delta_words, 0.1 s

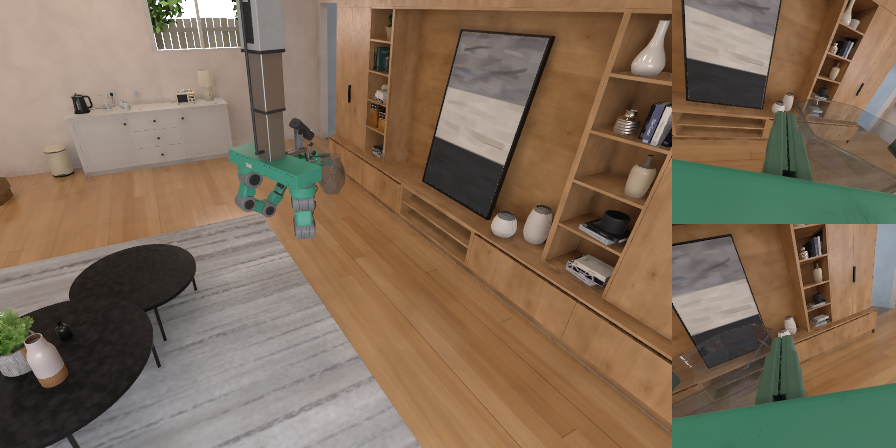R -5 851 2230, 99 -4 10, 10 -1 -100, 0. L -29 857 2380, 98 -2 18, 18 -1 -98, 0. Base. Camera 2021, 0 50 86, 100 0 0

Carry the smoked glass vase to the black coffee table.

R left 4 down 2 away 11 ccw 2 open 1 L right 2 up 6 near 13 tipaway 1 cw 2 tipright 1 open 1 B480519503
